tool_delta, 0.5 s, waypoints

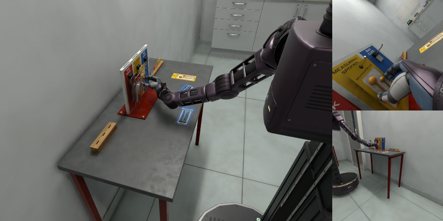R -115 560 947, -94 -5 32, 32 1 95, 37, tips 13 14 104, 20 63 105, 5 63 105, -9 35 47, -18 35 43. Base. Camera 1459, -1 62 78, 100 1 0

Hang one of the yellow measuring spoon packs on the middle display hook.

R496500501500500500499t500499500i500501500m500501500r500499500l500500500
